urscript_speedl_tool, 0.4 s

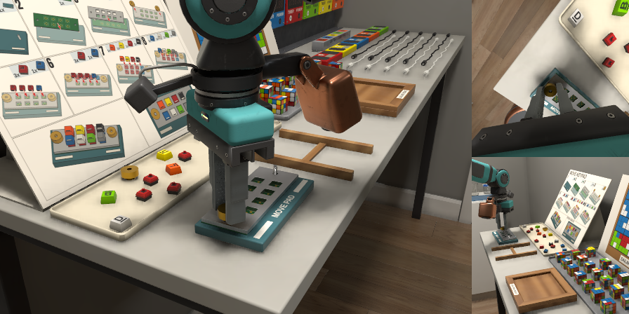R -10 254 451, 0 100 0, -46 0 89, 24. Camera 293, 0 40 92, 100 1 0

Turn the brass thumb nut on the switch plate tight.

speedl(in_tool([-0.003, 0.001, 0.000, 0.01, -0.01, 0.03]), a=5)
rq_move(214)
